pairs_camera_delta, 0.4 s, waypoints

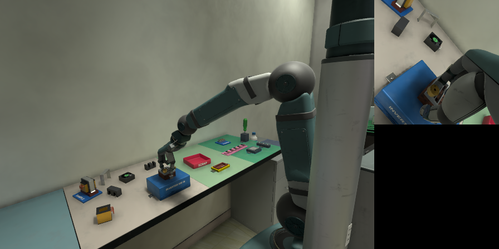R -83 193 795, 5 97 23, -76 -11 64, 18, tips 15 27 124, 14 76 126, 6 43 74. Camera 469, -5 -97 -22

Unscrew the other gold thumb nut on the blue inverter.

position x=-21 y=-2 z=+24 rotation rx=-0.1 ry=+0.6 rz=-0.2 grip=-5 thumb thumb_x=+0 thumb_y=+1 thumb_z=+0 index index_x=+1 index_y=-9 index_z=-1 middle middle_x=+0 middle_y=+0 middle_z=+0
